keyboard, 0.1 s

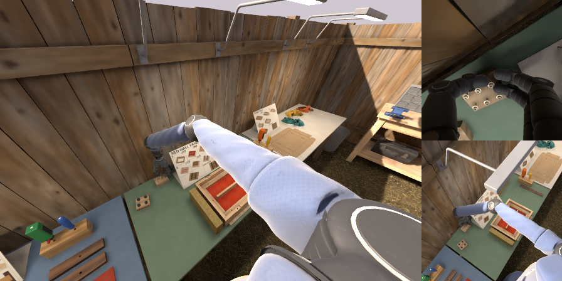R -372 901 736, 0 100 0, 100 0 6, 7, tips 0 -16 158, 15 13 160, -15 14 160. Base. Camera 927, 0 60 80, 100 0 0

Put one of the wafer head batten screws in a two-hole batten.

> x1
